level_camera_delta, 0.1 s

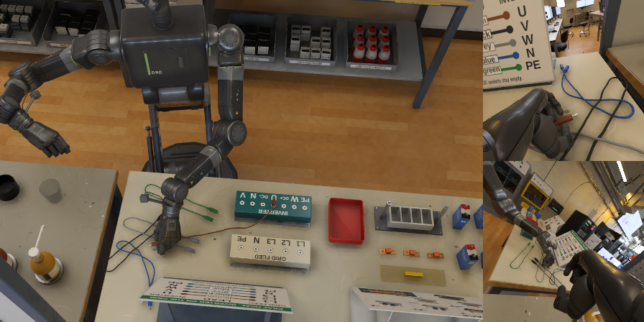R -570 1464 941, 36 91 -21, 79 -42 -45, 10, tips 17 29 106, 17 65 108, 7 43 74, -10 40 66, -21 39 60. L -277 1718 727, -42 90 -10, -24 0 97, 9, tips 18 -30 105, 17 -65 108, 7 -43 73, -9 -40 66, -22 -41 58. Base. Camera 1716, 1 85 53, 100 -1 0

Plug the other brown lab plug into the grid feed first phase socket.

R500500500500500500499i500500500m500500500r500500500l500500500 L501504500500500500501t499501502i500501500m500500500r500500500l501501501
